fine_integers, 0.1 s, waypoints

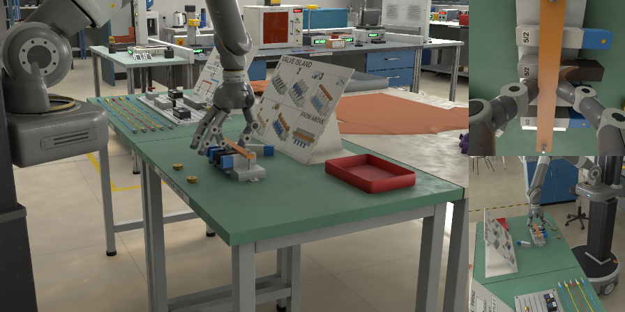R 630 61 874, 1 0 -100, -94 34 0, 17, tips 0 -21 176, 30 107 170, 0 20 178, -30 108 169. Camera -409 -1048 1289, 65 70 -29, 73 -69 -1
62997,6079,87410,-18047,25626,-4,1748,0,-2087,17567,3034,10699,17009,0,1991,17808,-3034,10814,16857

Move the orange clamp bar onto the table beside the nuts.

63006,6104,90077,-18055,25617,-7,228,0,-1471,17375,3034,9999,17409,0,1032,17496,-3034,9794,17438
